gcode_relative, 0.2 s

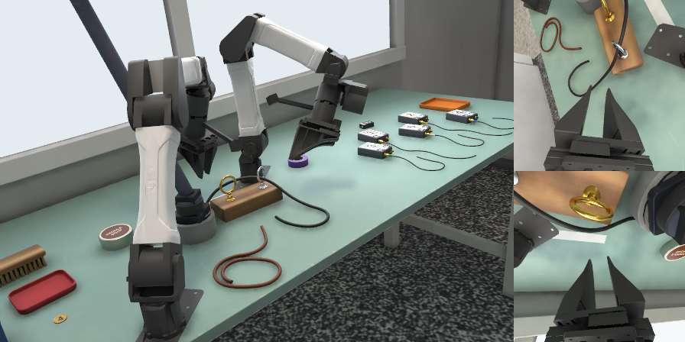R -7 128 98, -30 7 -95, -27 -96 2, 26. L 203 192 113, -25 -56 -79, -27 82 -50, 26. Camera 407 -840 504, -26 89 -37, 97 23 -12

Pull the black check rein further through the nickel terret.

T1 G91 G1 X17.3 Y3.4 Z-0.7 A1.6 B-6.5 C12.8 S26.5
